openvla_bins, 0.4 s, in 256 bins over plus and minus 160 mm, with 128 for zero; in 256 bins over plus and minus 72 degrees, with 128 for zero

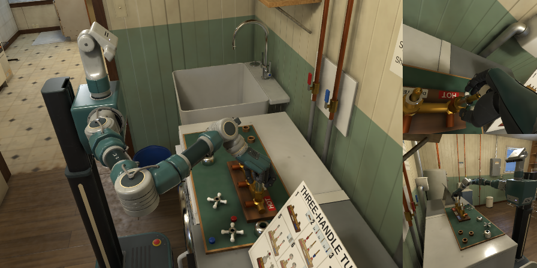R 188 154 1130, 10 84 54, 95 8 -31, 36, tips 15 21 125, 24 72 126, 6 72 126, -10 41 65, -21 39 59. Base. Camera 903, -6 -83 -55

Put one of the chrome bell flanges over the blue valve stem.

124 81 96 128 127 128 183 128 119 128 128 136 128 128 136 128 128 128 129 128 128 128 128 128 128
